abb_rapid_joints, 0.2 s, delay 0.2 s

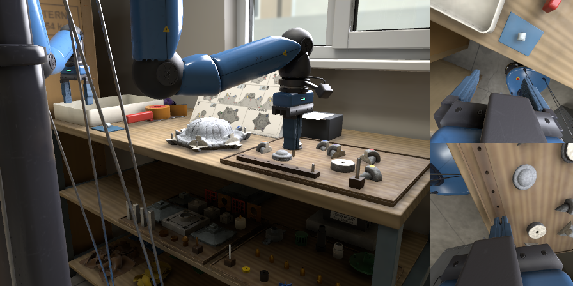R joints 37 -9 114 0 -105 -106, 317 -391 77, 0 0 -100, 94 -35 0, 5. L joints 29 10 101 0 -111 -29, 438 414 121, 0 0 -100, 0 -100 0, 94. Torso joints 734. Base. Camera -498 -594 296, 87 43 -25, 44 -90 -1
T_ROB_R: MoveAbsJ [36.6,-9.3,114.2,0.0,-104.8,-106.2], vmax, fine, tool0;
T_ROB_R: g_MoveTo 4.6;
T_ROB_L: MoveAbsJ [29.0,9.9,100.7,0.0,-110.5,-28.9], vmax, fine, tool0;
T_ROB_L: g_MoveTo 94.0;
Set_torso [733.8];
Set_base [0.0,0.0,0.0];

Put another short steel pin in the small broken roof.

T_ROB_R: MoveAbsJ [18.7,-8.8,116.0,0.1,-107.2,-88.3], vmax, fine, tool0;
T_ROB_R: g_MoveTo 0.0;
Set_base [0.1,0.2,0.0];
